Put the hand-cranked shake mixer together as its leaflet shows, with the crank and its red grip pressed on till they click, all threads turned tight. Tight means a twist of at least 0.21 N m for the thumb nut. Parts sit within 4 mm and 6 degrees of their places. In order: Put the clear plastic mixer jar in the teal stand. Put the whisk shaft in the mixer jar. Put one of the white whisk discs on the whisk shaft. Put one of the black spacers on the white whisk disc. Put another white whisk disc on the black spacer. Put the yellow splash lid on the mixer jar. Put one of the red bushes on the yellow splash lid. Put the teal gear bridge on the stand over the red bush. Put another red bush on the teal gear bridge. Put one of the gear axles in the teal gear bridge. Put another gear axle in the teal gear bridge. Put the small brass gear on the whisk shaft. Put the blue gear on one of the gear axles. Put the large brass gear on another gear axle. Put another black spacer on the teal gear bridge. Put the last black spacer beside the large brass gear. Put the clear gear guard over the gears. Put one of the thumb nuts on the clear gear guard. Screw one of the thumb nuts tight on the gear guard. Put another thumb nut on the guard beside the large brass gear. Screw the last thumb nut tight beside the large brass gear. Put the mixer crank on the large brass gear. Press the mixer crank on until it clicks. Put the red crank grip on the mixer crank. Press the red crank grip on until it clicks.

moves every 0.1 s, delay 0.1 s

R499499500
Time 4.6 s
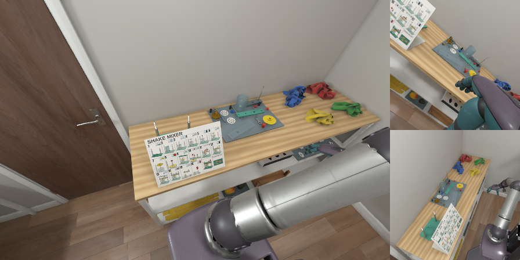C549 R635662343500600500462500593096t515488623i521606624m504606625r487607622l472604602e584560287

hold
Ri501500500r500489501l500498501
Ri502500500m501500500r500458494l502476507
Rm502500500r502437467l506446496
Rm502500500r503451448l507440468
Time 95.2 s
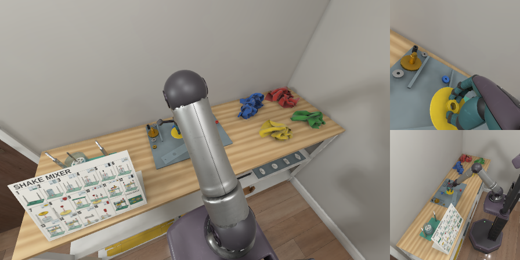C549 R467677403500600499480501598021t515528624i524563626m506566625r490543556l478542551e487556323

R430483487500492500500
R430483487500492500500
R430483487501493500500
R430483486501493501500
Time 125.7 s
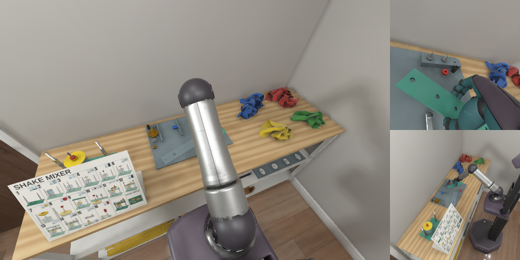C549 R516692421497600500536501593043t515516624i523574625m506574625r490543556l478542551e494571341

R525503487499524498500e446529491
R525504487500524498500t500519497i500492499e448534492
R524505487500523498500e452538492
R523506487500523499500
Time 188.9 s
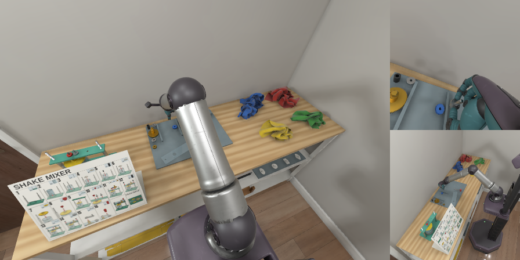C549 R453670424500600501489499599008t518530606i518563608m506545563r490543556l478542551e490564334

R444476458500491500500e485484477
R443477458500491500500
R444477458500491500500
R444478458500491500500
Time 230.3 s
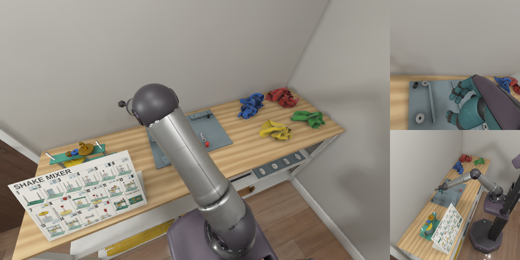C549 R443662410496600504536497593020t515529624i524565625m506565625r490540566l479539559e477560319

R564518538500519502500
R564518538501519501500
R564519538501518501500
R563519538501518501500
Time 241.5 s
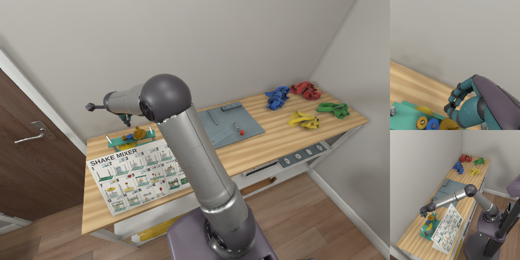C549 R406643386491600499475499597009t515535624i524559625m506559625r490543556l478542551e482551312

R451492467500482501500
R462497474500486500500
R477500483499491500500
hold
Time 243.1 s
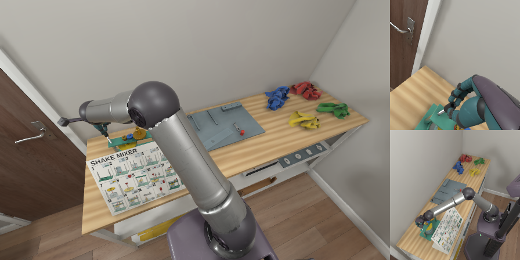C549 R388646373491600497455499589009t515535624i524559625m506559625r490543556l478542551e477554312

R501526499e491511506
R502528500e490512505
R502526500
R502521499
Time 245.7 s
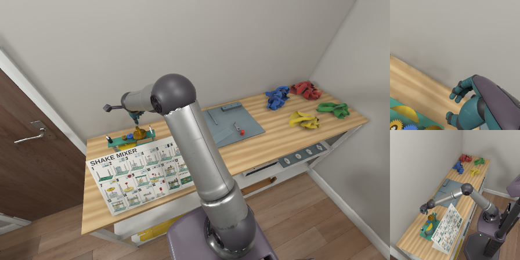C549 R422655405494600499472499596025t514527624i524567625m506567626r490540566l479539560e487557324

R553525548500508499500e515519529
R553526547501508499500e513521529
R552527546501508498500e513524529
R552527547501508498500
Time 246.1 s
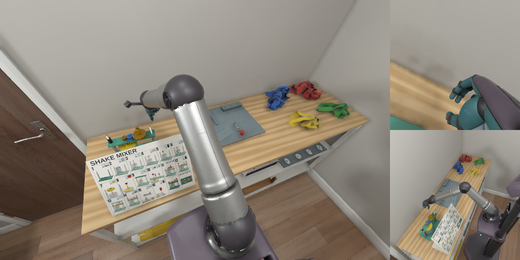C549 R438664420496600500480499598025t514527624i524567625m506567626r490540566l479539560e491563333

R552528547500508498500
R552529547500508499500
R551530546501508499500
R551531546501508499500
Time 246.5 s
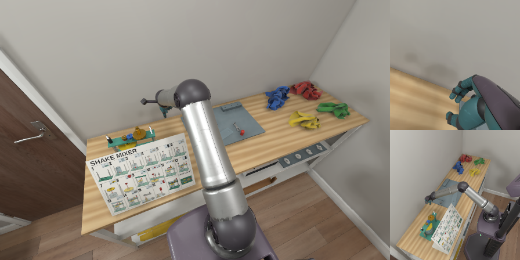C549 R453673435497600500489500599025t514527624i524567625m506567626r490540566l479539560e496573343

R550532545501508499500
R550533544500508498500
R547533542500508498500
R540531535500507499500
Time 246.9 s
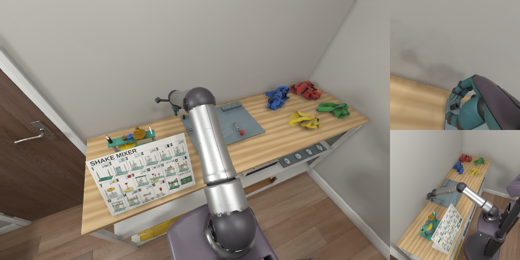C549 R469684450499600500498500600025t514527624i524567625m506567626r490540566l479539560e502586351

R530527526501506499500
R519518516
hold
R504503502
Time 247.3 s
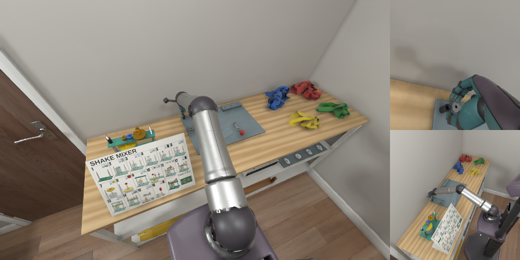C549 R476691456500600500503500600025t514527624i524567625m506567626r490540566l479539560e504596355

hold
hold
hold
R500507499
R499514499
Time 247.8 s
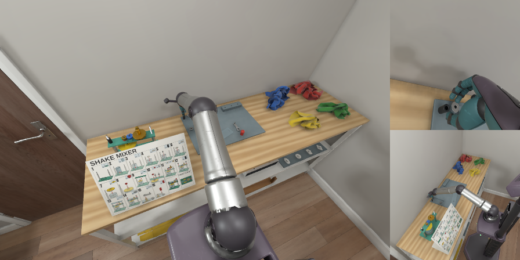C549 R476691457500600500503500600025t514527624i524567625m506567626r490540566l479539560e503596355

R499520499
R500520499
R500516499
R501510499t501505500i500495500m500494500
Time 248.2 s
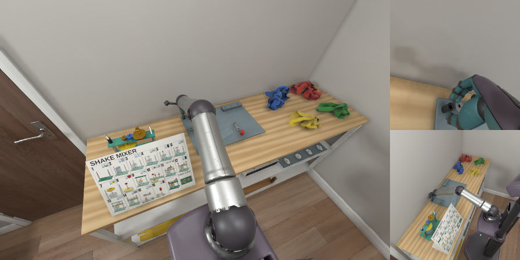C549 R476697457500600500503500600025t514527624i524567625m506567626r490540566l479539560e503601356

R501506499
R501503499i500494500m500494500
Rt500504500i500494500m500494500
Ri500494500m500494500
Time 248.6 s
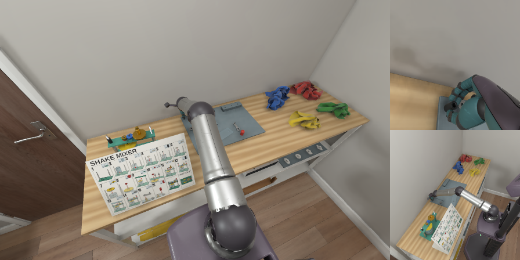C549 R476699457500600500503500600014t515532624i524561626m506561626r490540566l479539560e502602356

Rt500499500i500494499m500497499
Rt500504499i500498499
Rt501509497i499498499m500497498r500500498l500500498
Rt501514496i499497499m500495498r500500497
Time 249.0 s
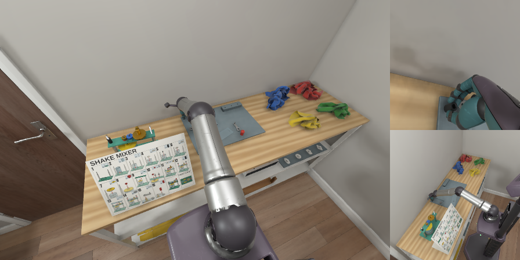C549 R476699457500600501503499600012t515531625i524557625m506558626r490540566l479539560e502602356

Ri499495498l501500497
Ri499494498r500500497
Rm500494497r500500497l501501497
R500497499t502511497
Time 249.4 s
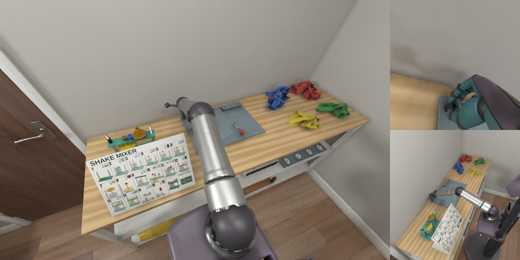C549 R476699457500600500503499600009t515533624i524557625m506558626r491540562l479539556e502602356

R500492499r500500497l500500498
R500484499l500500498
R501477499r499501497l500500498
R501473499
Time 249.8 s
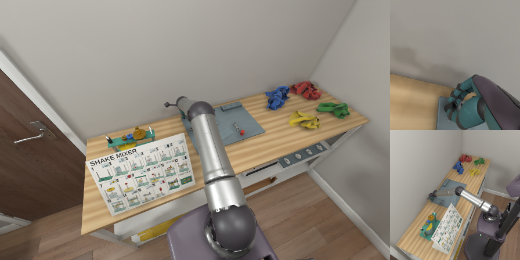C549 R476697457500600501503499600009t515533624i524557625m506558625r491540559l479540553e503600356

R501479499l500501499
R501487499499500500500
Rr500501499l500501499
hold
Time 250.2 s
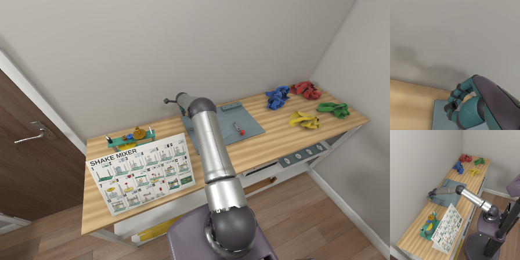C549 R476691457500600500503500600009t515533624i524557625m506558625r490541557l479541552e503597355

hold
Rr500501499l500501499
R499497497
R495492489500499501500
R489484479501497501500e498473492
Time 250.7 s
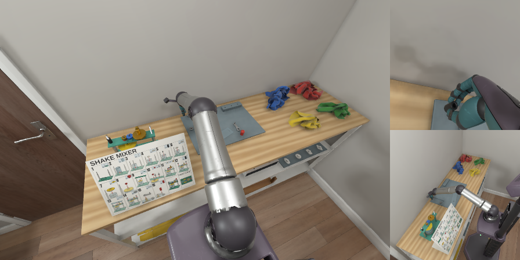C549 R476691456500600500503500600009t515533624i524557625m506558625r490542556l478542551e503595355

R482474467501495500500
R476467457501494500500
R473463451500493500500
R472462448500492500500
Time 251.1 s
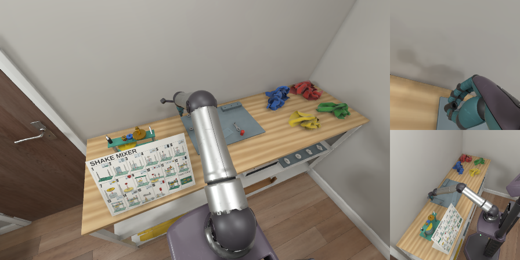C549 R470683447500600501498499600009t515533624i524557625m506558625r490542556l478542551e500580348

R472461447500492500500
R472461447500492500500
R472461447500492501500
R471461447500492501500
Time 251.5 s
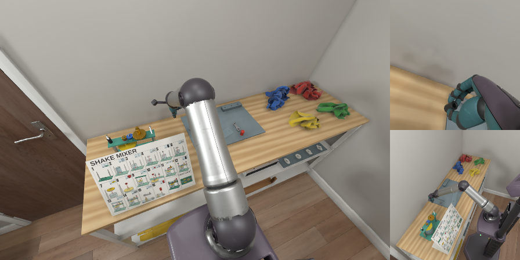C549 R461671431500600501489498599009t515533624i524557625m506558625r490542556l478542551e497564337

R471461447500492501500
R471461447500492500500
R472461448500492500500
R472461448500492500500e508470464
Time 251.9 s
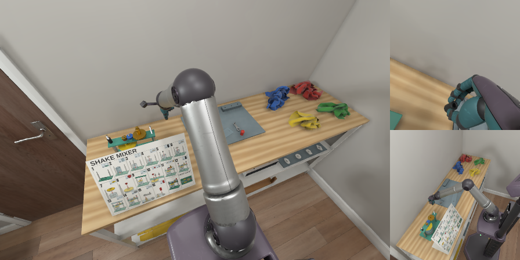C549 R452659414499600502481498598009t515533624i524557625m506558625r490542556l478542551e496552324

R472461448500492500500
R473463450500492500500
R477468457500493500500
R482475466
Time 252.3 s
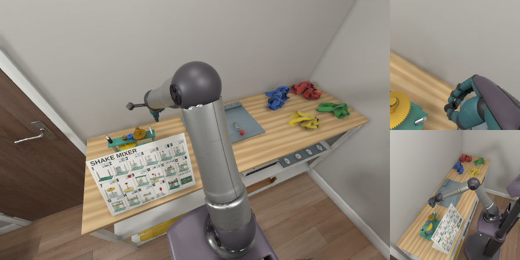C549 R443647399499600503472497596009t515533624i524557625m506558625r490542556l478542551e499544313

R489483478499497501500
hold
Rt503512497r500501500
hold
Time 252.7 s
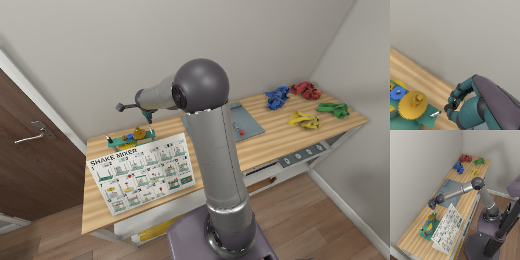C549 R439642392498600502469498595009t515533624i524557625m506558625r490542556l478542551e500542310

hold
hold
hold
R503499500
hold
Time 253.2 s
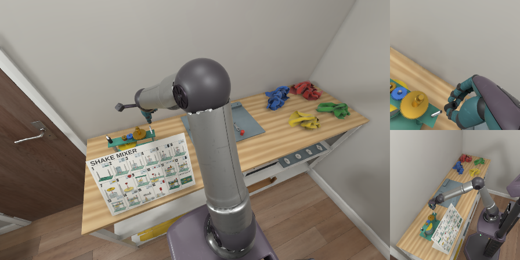C549 R438642392498600502469498595009t516533624i524558625m506558625r490543556l478542551e500542310

hold
hold
hold
R499504494
R497507490
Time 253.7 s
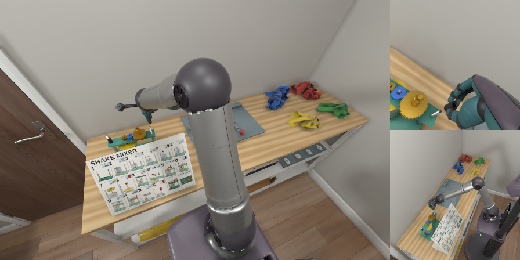C549 R439642392498600502469498595009t516533624i524558625m506558625r490543556l478542551e500542310

R497509490499500499500
R499509493
R500510497
R501512499500500500500
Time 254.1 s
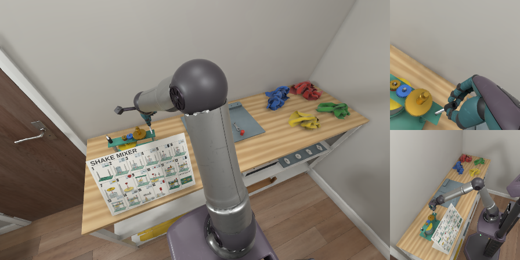C549 R438645389499600501469499595009t516533624i524558625m506558625r490543556l478542551e498542309

R501516499t501511496m500495498
R501521499
R502526499
R502529499
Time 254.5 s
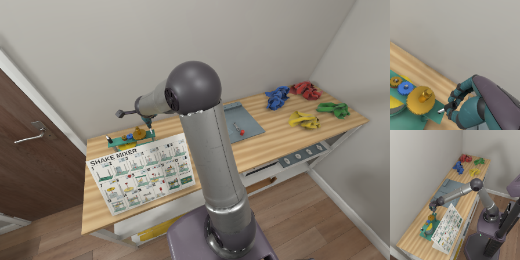C549 R438650389499600501469499595009t516533624i524557625m507558625r490543556l478542551e495544311

R502527499
R501521499
R502513499
hold
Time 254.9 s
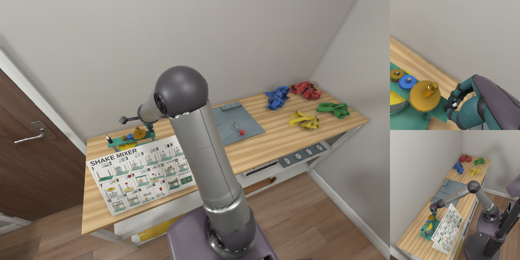C549 R438658389499600501469499595009t516533624i524557625m507558625r490543556l478542551e490547312

hold
R501500500
hold
hold
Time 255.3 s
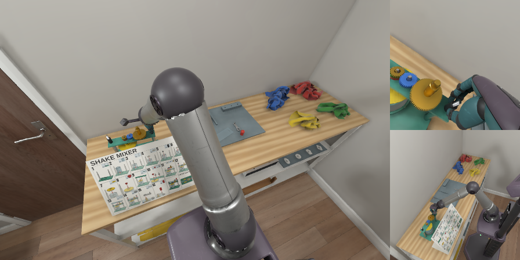C549 R438659389498600501469499595009t516533624i524557625m507558625r490543556l478542551e489547312

hold
hold
hold
Rt500506499i499497499m500497499
R502498499t501500500i500499500m500499500
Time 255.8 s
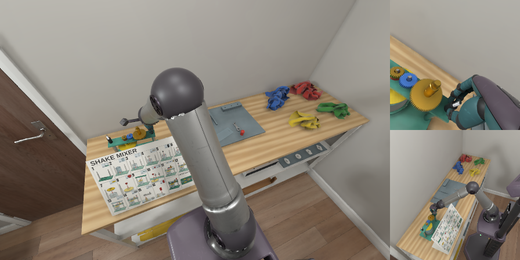C549 R438659389498600501469499595010t516533624i524558625m507558626r490543556l478542551e489547312

R502497499t500498500i500502500m500502500
R502495499t500496500i500505500m500504500
R501487499t500496500i500505500m500505500
R501477499t500497500i500506500m500505500r500499501l500500501
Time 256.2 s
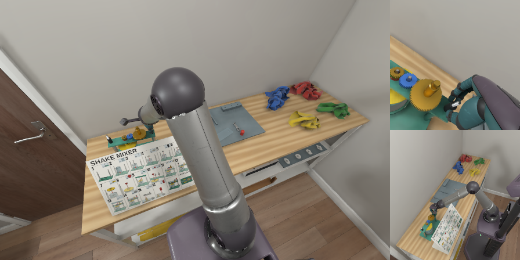C549 R438658389499600501469499595018t516529624i524562626m507562626r490543556l478542551e490547312

R501469500t499500500r500497503l500498504
R502467500t500501500r500498506l500499503
R502475499r500500505l501498505
R501485499r500500503l500500503
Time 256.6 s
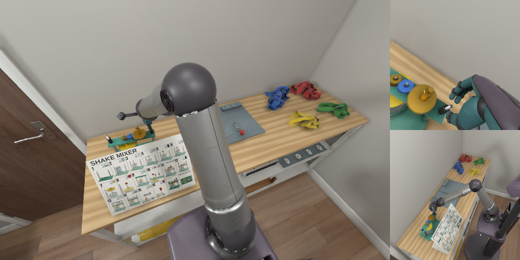C549 R438649389498600501469498595022t515529624i524566626m507565626r490541561l478540555e496543310

Rr500500502l500500503
Rr500500502l500500502
Rr500500502
Rr500500502l501500501
hold
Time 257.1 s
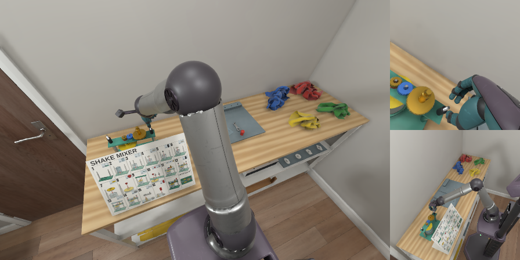C549 R438648389498600501469499595022t515529624i524566626m507565626r490541565l479540558e497543310

Rt499495501i499506501m499496497
Rt499483502i497519502m498484485
Rt499470501i494531500m499479468l500499501
Rt500467498i495531497m501484457r500499501
Rt501476496i494520496m501494470
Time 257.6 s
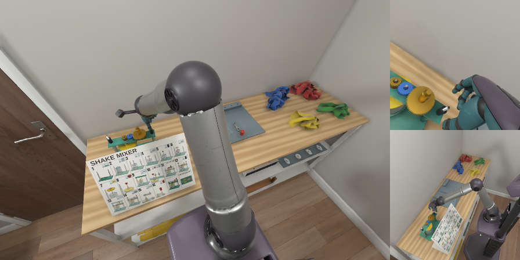C549 R438648389498600501469499595055t514500626i519597626m505543591r490541565l479539559e497543310

Rt501488497
Rm500500495
Rm500501496
hold
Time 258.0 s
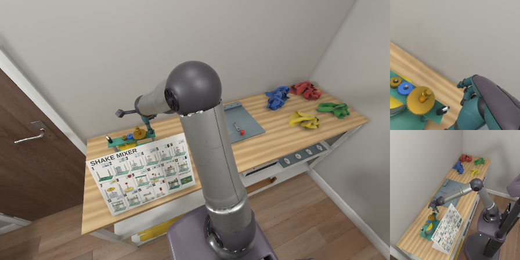C549 R438648389498600501469499595071t515488623i515606624m506543576r490540566l479539559e497543310

hold
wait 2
R508502501500505500500t500513502i500487502
R514506502500510500500t500516500i500483500
R521510504500516500500t500514497i500485496
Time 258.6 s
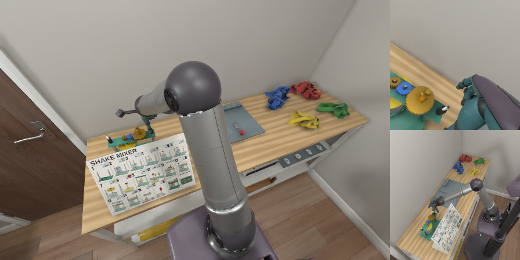C549 R439648390498600501473499596054t515499625i515593625m506544574r490540566l479539559e496543309

R527513505500521501500t500510491i500491491
R530515506500524501500t500505493i500496492e483505496
R532516506500525501500t500503494i500498495
R532516507500525500500t500504498i500498500
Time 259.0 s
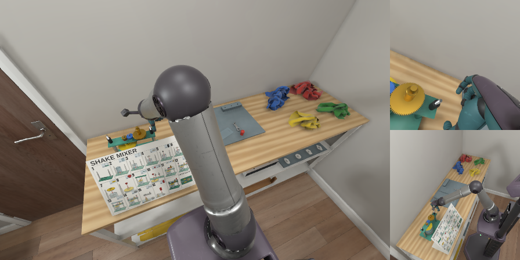C549 R447653392498600501496499600039t516509616i515584616m506544574r490540566l479539559e491544307

R532515507500526500500t500501498i499500499
R532515507500526500500i500500499
R532516506500526500500
R532516506500525500500t499500500
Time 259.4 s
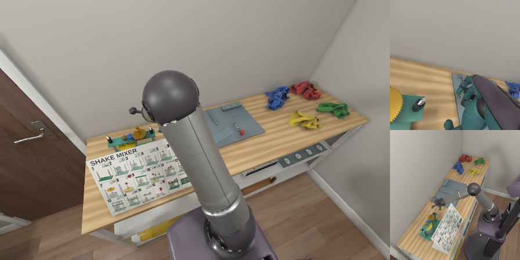C549 R457658394498600501524499597038t516510614i515583615m506544574r490540566l479539559e485547308

R532516506500525500500
R532515507500526500500
R532516507500526500500
R532516507500526500500
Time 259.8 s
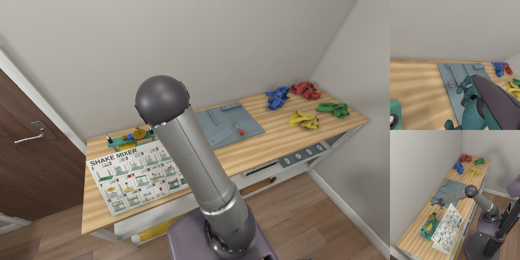C549 R467663396498600502550500587038t515510614i515583615m506544574r490540566l479539559e481551311

R532516506500525500500
R532516506501525500500
R532516506501525500500
R532516506500526500500
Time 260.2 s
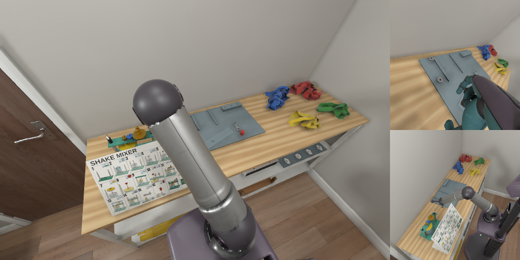C549 R476669398498600503572499570038t515510614i515583615m506544574r490540566l479539559e478555315

R532515507500526501500
R532516506500526501500e501517522
R532516506500525501500
R532516506500525500500
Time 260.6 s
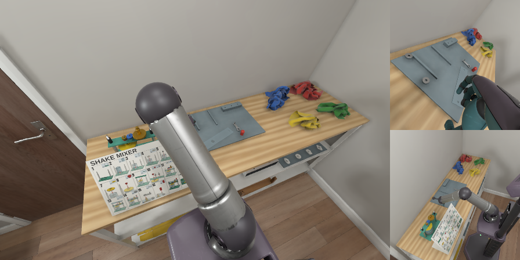C549 R486674401498600503588500547038t515510614i515583615m506544574r490540566l479539559e477561321

R532516506500525500500
R532516507500525500500
R532516507501526500500
R532516507501526500500
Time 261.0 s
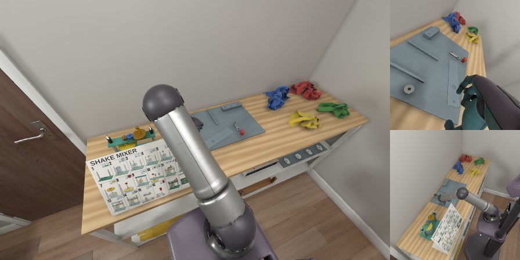C549 R496679403499600504598500521038t515510614i515583615m506544574r490540566l479539559e478567328

R532516506501526500500
R532516506500525501500
R532516506500525501500
R532516506500525501500
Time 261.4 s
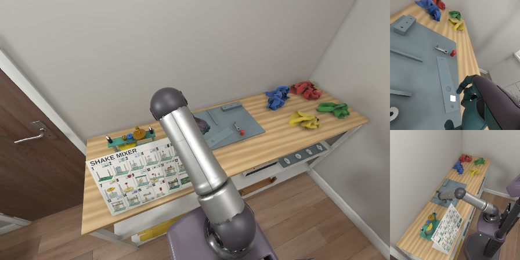C549 R505684405500600504600500493038t515510614i515583615m506544574r490540566l479539559e480574336

R531516506500525500500
R531516506501526500500
R531516506501526500500
R532516506501526500500
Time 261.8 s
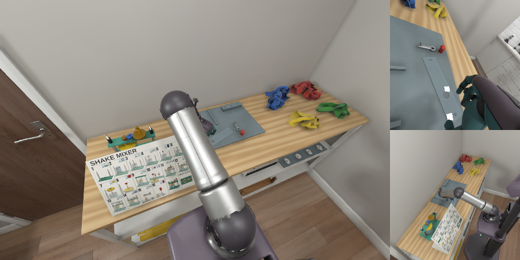C549 R515689407501600505594500465038t515510614i515583615m506544574r490540566l479539559e485582343

R532516507500525500500
R532516507500525500500
R531517506500525500500
R531516506501525500500
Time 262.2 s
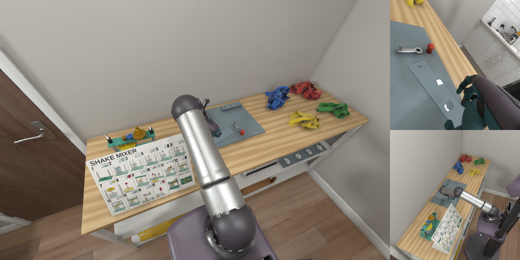C549 R525695410503600504581500441038t515510614i515583615m506544574r490540566l479539559e492591350

R530516505501524501500
R526513505501521501500
R521511504500517501500
R513507502500511500500
